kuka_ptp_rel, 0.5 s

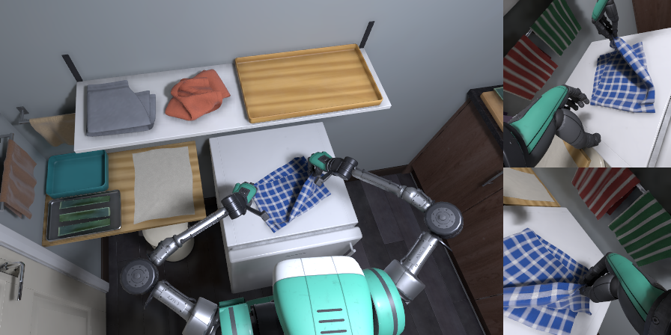R joints -36 133 36 105 98 -32 28, 570 -195 137, 3 1 -100, 92 39 3, 0, tips 13 36 126, 21 50 125, 4 51 127, -13 47 121, -28 49 109. L joints 114 54 -98 121 77 -59 39, 479 84 157, 1 0 -100, -84 54 -1, 65, tips 15 -7 124, 21 -86 125, 4 -87 125, -12 -87 122, -28 -89 109. Torso joints 231. Base. Camera 3 213 1360, 45 -13 -88, -19 -98 4

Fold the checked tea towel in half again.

R: PTP_REL {A1 -5.51, A2 2.31, A3 1.58, A4 -5.75, A5 1.58, A6 2.34, A7 -3.59}
L: PTP_REL {A1 0.03, A2 0.01, A3 0.01, A4 0.08, A5 -0.03, A6 -0.04, A7 0.07}
L: GRIP(65.1)
